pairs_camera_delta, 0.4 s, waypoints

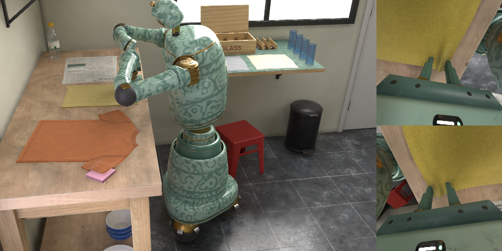R -304 -226 2104, -1 87 49, -99 7 -15, 32. L -273 -124 1924, -1 87 49, 99 -7 15, 30. Base. Camera 1737, 1 -87 -49

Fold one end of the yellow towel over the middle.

R: position x=+0 y=+2 z=+1 rotation rx=+0.1 ry=+0.0 rz=-0.1 grip=-1 | L: position x=-1 y=+2 z=+1 rotation rx=-0.5 ry=+0.1 rz=-0.2 grip=+3 | base forward=+0 left=+0 turn_left=+0.0
